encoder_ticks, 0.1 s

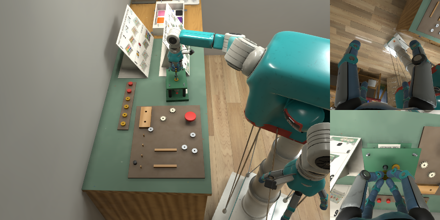R joints -57 21 69 90 59 -91 -60, -203 -663 160, -1 0 -100, 97 -26 -1, 11, tips 0 -12 121, 14 0 122, 0 12 121, -12 0 122. L joints 106 25 -65 79 -74 102 -11, 418 -7 507, 0 0 -100, 0 -100 0, 126, tips 0 73 123, 73 0 123, 0 -73 123, -73 0 123. Torso joints 664. Base. Camera 782 -120 1165, -53 -35 -77, -48 87 -6
1405,2286,2830,3073,2720,1008,1362,11,0,-12,121,14,0,122,0,12,121,-12,0,122,3250,2335,1307,2950,1202,3208,1924,126,0,73,123,73,0,123,0,-73,123,-73,0,123,664,0,0,2048

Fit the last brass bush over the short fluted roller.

1410,2284,2825,3066,2715,1015,1359,0,0,-3,116,-2,0,113,0,-3,112,4,0,112,3250,2335,1307,2950,1202,3208,1924,126,0,73,123,73,0,123,0,-73,123,-73,0,123,664,0,0,2048
